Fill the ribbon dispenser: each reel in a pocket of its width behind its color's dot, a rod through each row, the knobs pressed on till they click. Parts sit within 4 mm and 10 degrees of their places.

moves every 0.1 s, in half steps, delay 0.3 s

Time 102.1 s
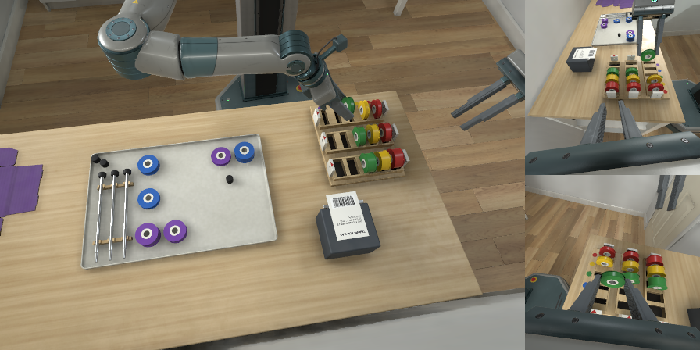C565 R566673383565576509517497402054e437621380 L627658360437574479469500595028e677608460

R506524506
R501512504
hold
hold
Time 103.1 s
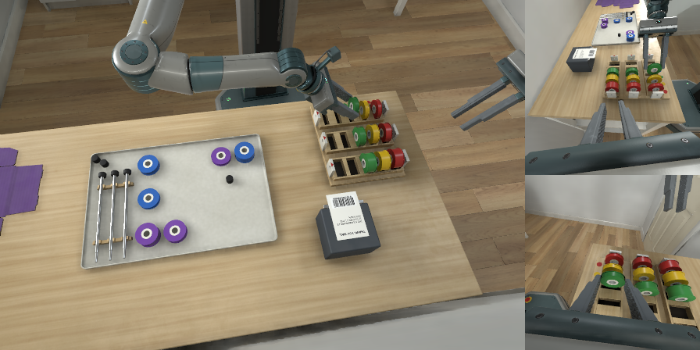C565 R573682390573567511515500401054e438633381 L627658360437574479469500595028e677608460

R498512501
R499514503
R499514503
R499514503
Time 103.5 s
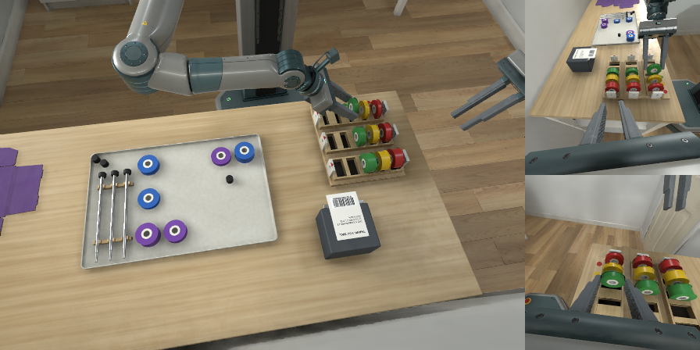C565 R572683390574566511514500401054e437635382 L627658360437574479469500595028e677608460

R499514503
R499514503
hold
R496504501500500500514
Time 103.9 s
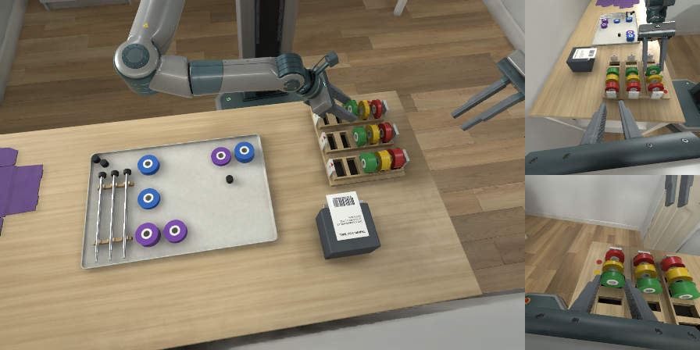C565 R573686390574566511514501401054e437636382 L627658360437574479468500595028e677608460

R496500501500500500512
hold
hold
hold
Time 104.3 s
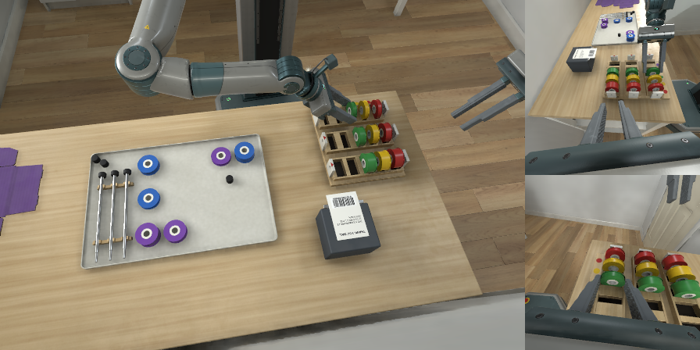C565 R573687390574566511514501401068e437637383 L627658360437574479469500595028e677608460

hold
R499488503
R496474501
R489450498499500503500
R476434491498498507503
R448430478495498517500e480422490
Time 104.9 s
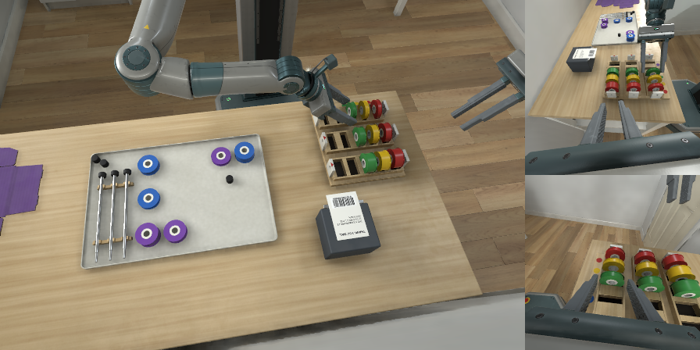C565 R572686390574566511514501401066e437637382 L627658360437574479469500595028e677608460

R418440465494498525500e468408494
R385458449492498537500
R361474441492496543500
R345484433491496548500
